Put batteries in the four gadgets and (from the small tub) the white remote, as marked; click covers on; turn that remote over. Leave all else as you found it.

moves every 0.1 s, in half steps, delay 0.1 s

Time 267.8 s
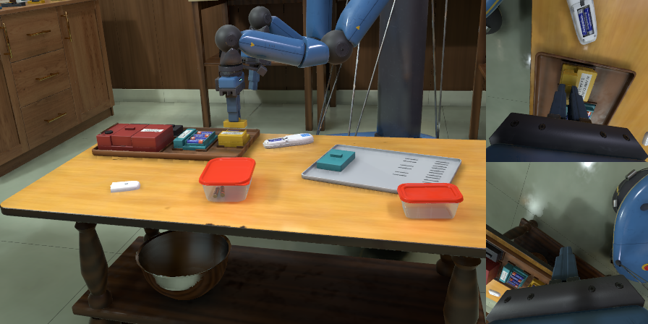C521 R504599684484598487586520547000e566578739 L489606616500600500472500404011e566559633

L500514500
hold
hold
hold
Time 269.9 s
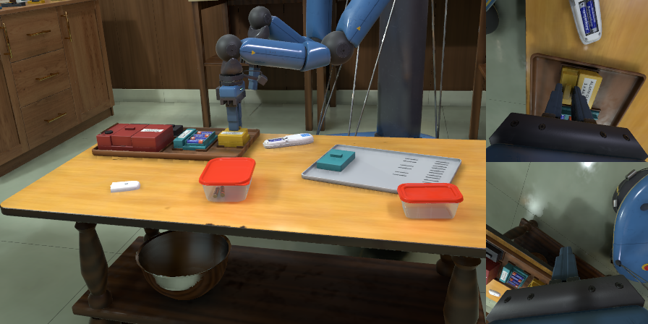C521 R504599684484598487586520547000e566578739 L489611616500600500472500404019e567560634

L500494500
L502468499500498500500
L508444494500488500505
L535456470500454500500
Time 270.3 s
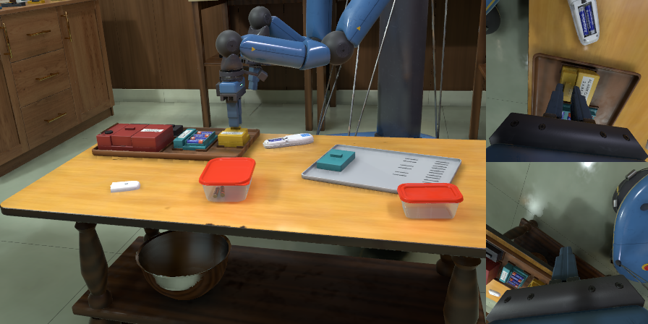C521 R504599684484598487586520547000e566578739 L490603615500600500480500402019e566560633

L564484447500420500500
L580502434500402500500
L580508432500398500500
L580510434500398500500
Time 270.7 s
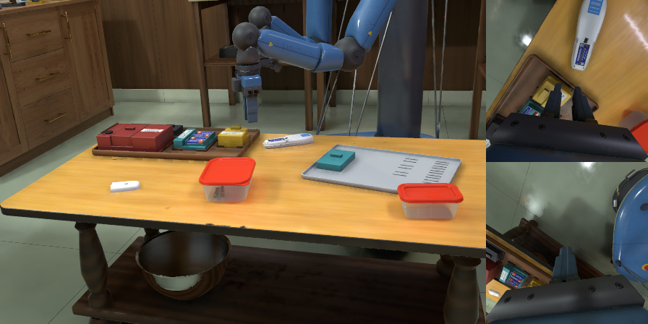C521 R504599684484598487586520547000e566578739 L505603602500600500542500409024e577566629

L580510434500398500500
L580508434500398500500
L578508434499400502500
L578508434498400501500
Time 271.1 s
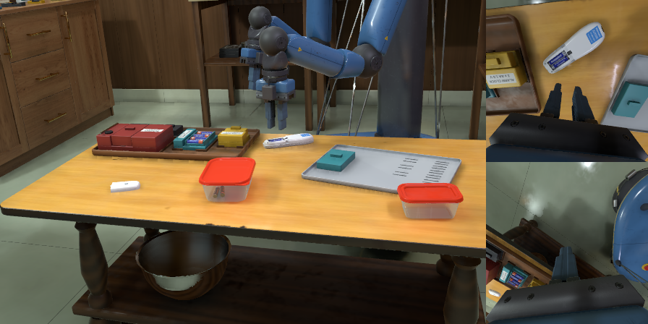C521 R504599684484598487586520547000e566578739 L525605586498600500596501474024e589570627

L578510434500398500500
L578510434500398500500
L578508434501400498500
L577508436502400499500
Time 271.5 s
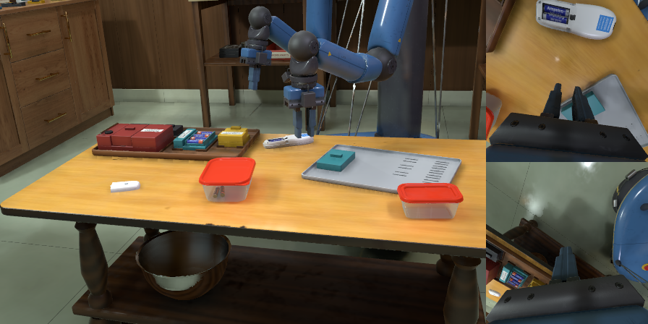C521 R504599684484598487586520547000e566578739 L542607571499600500588501548024e597572624

L574508439502404499500
L561506450501422498500
L543504464499444498500
L522502481499470498500
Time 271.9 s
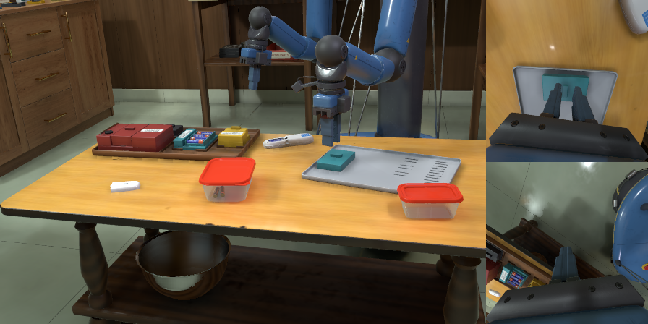C521 R504599684484598487586520547000e566578739 L553609562500600500554500584024e601573621

hold
L500498500500500500500
hold
L500500500
hold
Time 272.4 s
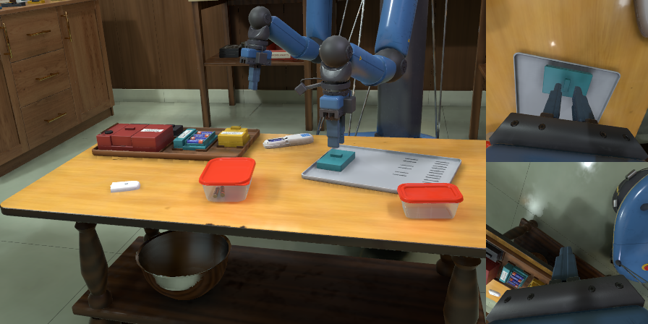C521 R504599684484598487586520547000e566578739 L554609561500600500550500587024e601573621

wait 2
L500518500500502500500
L501534498
L501536498500502500500
L500526500
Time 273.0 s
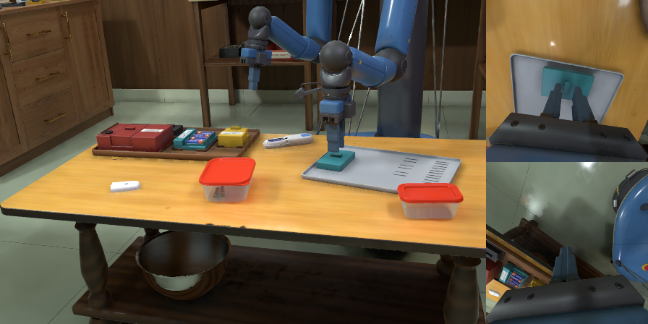C521 R504599684484598487586520547000e566578739 L554613561500600500551500586024e601573622

L500514500
hold
hold
L500500500500500500476
hold
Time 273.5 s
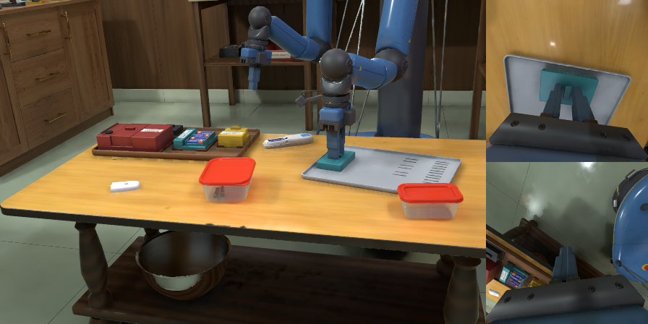C521 R504599684484598487586520547000e566578739 L554616561500600500551500586024e602573622

hold
hold
hold
hold
hold
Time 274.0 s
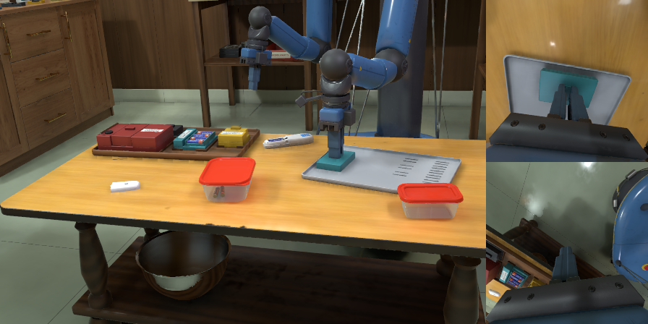C521 R504599684484598487586520547000e566578739 L554616561500600500551500586011e602573622

hold
R500478500497500505500 L500476500
R500454500491500510500 L500450500497500503500
R500432500486500515500 L500424500487500511500
R501422502483500518500 L502406501477500517500
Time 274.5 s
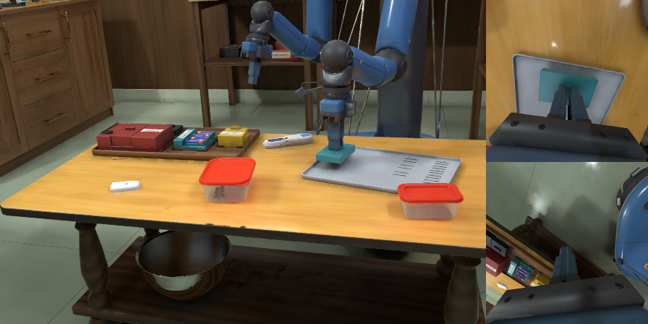C521 R503590684477595481584529546000e567578739 L554606560496600496551506586011e602573623

R501430502485500517500 L502394501472500521500
R500450500488500513500 L500390500469500525500
R499474498 L500390500469500525500
L498396499471500523500
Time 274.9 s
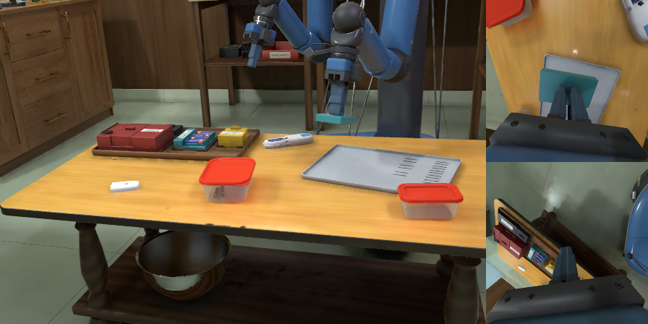C521 R504578684468591472580541543000e567578740 L554580561477593471547537580011e606575627

R500500500 L500418500477500517500
L500444500485500510500
L498472499492500506500
hold
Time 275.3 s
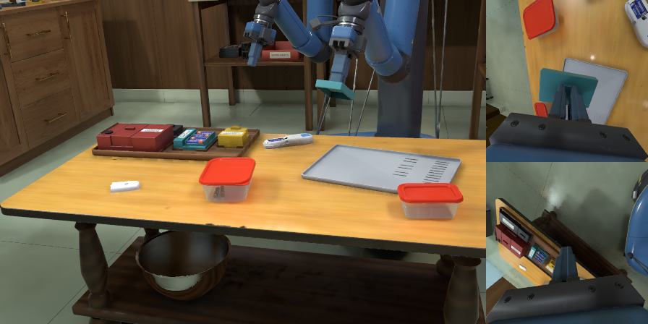C521 R504579684468591473581541543000e567578740 L554570561470588462544548576011e606575627

L500500500
hold
hold
R500508500e500508500 L500508500e500508500
R500524500e500524500 L500524500e500524500
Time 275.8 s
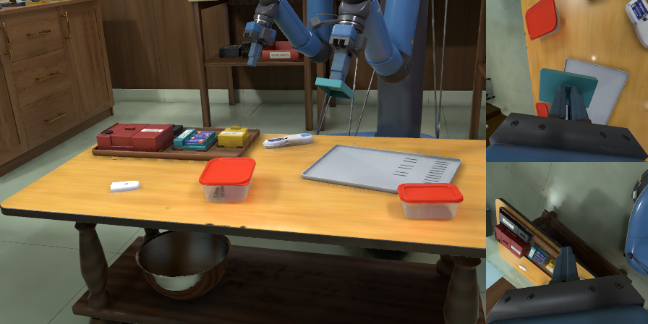C521 R504579684468591473581541543000e568579740 L554570561470588462544548576011e606576628

R500538500e501538502 L500538500e500538500
R500548500e505542505 L500548500e503544505
R500550500e507542506 L500550500e505544505
R500544500e503540503 L500544500e503542503
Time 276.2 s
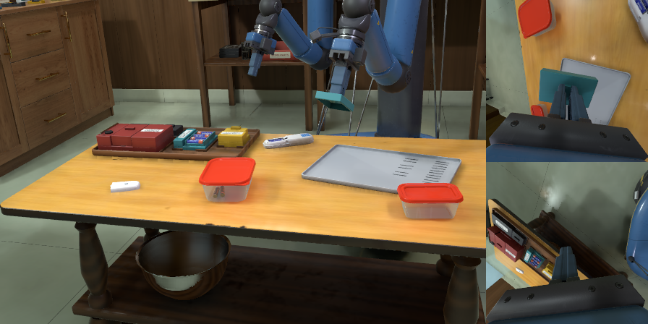C521 R504590684468591473581541543000e569587741 L554581561470588462544548576011e607585629

R500538500e500540500 L500538500e500540500
R500538500e500540500 L500538500e500540500
R500538500e500540500 L500538500e500540500
R500534500e499540498 L500534500e497540497
